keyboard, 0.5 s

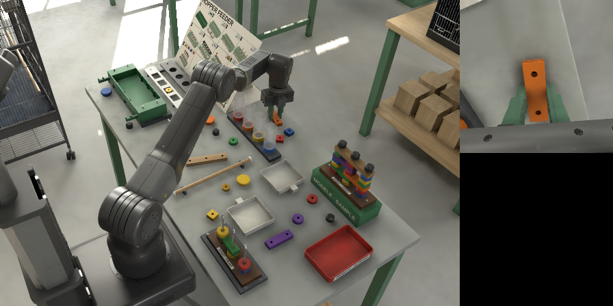R 183 1126 1310, 0 100 0, 95 0 30, 25. Base. Camera 1143, 1 71 70, 100 -1 0

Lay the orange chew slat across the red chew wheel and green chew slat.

> r53 x25
